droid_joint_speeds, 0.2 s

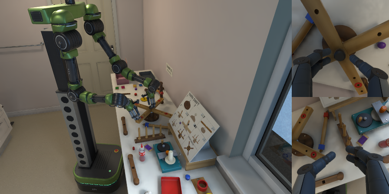R joints 17 -11 112 50 -90 64, 485 -228 202, 50 7 -86, 6 -100 -5, 23, tips 0 -19 144, 12 20 146, -12 20 146. L joints -25 31 50 -23 -114 -37, 553 38 125, 1 -1 -100, -52 86 -1, 42, tips 0 30 145, 12 -29 147, -12 -29 147. Torso joints 837. Base. Camera 665 -1276 996, -10 85 -51, 99 10 -2

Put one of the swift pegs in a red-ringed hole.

[-0.15, 0.57, -0.48, -0.24, -0.30, 1.03, 0.85, 0.000, -0.010, 0.007, 0.000, 0.004, 0.003, 0.000, -0.001, 0.003, -0.08, -0.23, 0.48, -0.45, 0.22, -1.01, 0.67, 0.000, 0.000, 0.000, 0.000, 0.000, 0.000, 0.000, 0.000, 0.000, 0.000, 0.000, 0.000, 0.00]
